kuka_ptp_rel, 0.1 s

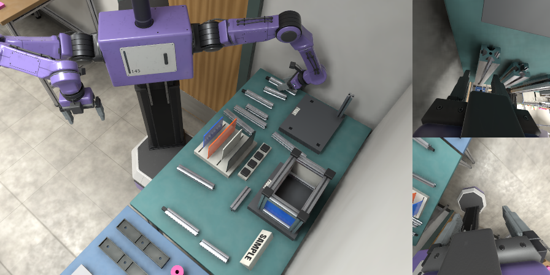R joints 150 64 57 128 -19 -116 96, 357 -229 342, 0 0 -100, 0 -100 0, 94. L joints 144 65 -60 80 5 -75 -4, 46 623 26, -47 -44 -77, 69 -73 0, 51. Torso joints 824. Base. Camera 1058 65 1239, -53 9 -84, 15 99 1

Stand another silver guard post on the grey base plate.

R: PTP_REL {A1 0.01, A2 0.06, A3 -0.02, A4 0.00, A5 -0.01, A6 -0.03, A7 -0.02}
L: PTP_REL {A1 -0.01, A2 -0.02, A3 0.07, A4 0.03, A5 -0.01, A6 -0.03, A7 0.09}
L: GRIP(10.6)
